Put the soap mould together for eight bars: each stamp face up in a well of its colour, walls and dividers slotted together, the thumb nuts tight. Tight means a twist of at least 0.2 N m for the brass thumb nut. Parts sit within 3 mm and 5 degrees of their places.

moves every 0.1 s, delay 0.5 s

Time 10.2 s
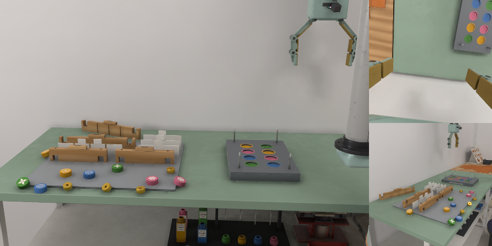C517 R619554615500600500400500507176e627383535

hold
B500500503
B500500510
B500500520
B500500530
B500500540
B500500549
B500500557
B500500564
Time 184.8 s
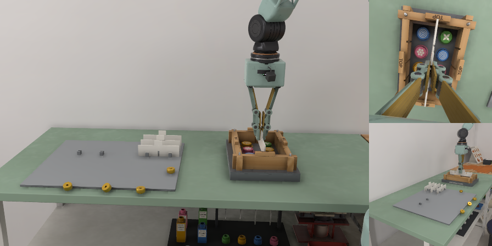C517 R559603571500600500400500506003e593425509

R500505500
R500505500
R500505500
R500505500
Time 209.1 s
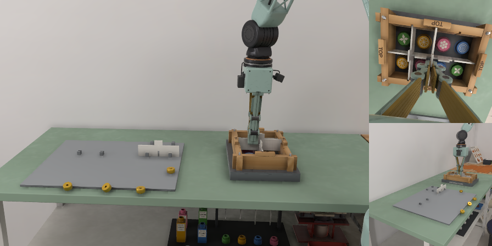C517 R553608572499600500495500400003e589427512

R500505500
hold
hold
R500500500
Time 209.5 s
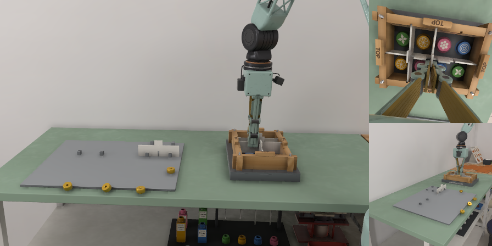C517 R553610572499600500495500400003e588428514

hold
hold
hold
hold
hold
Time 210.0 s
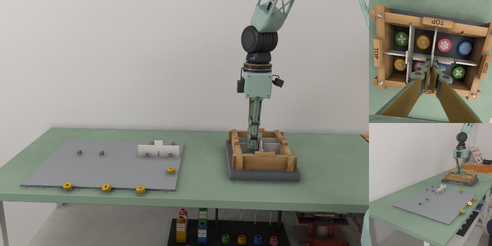C517 R553611572499600500495500400003e587429515

R500500500500500501510
R500500500500500501508
hold
hold
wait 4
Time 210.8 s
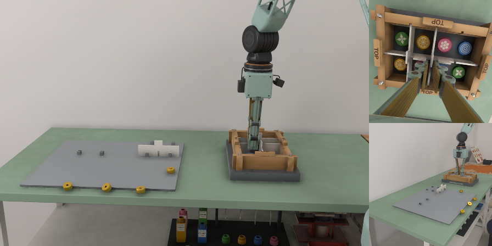C517 R553611572498600500495500400014e588429515

R500495500
R500488500
R500479499
R500474500500500500508
R496474501
R489478502
R474484503499500499500
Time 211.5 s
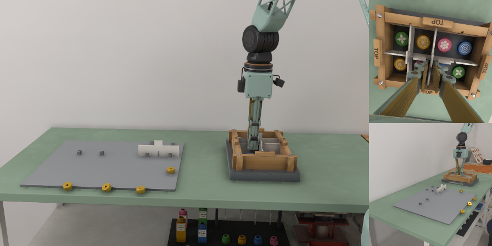C517 R553611572498600500495500400014e588428515

R460488505
R450493506
R447496507
R445500507
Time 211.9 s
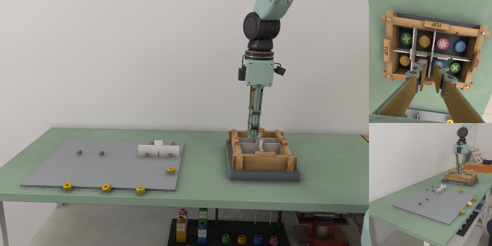C517 R552600572497600501495501400022e592424507

R445501507500500501500
R444501507
R444501507500501501500
R444501507
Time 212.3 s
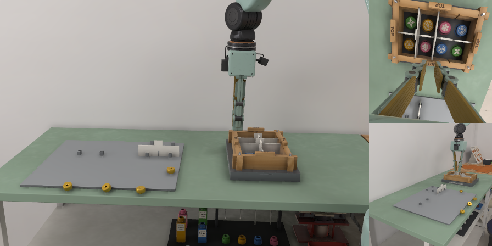C517 R537594574499600500494500400022e586425506

R445502507
R445503507
R445506506
R449511506
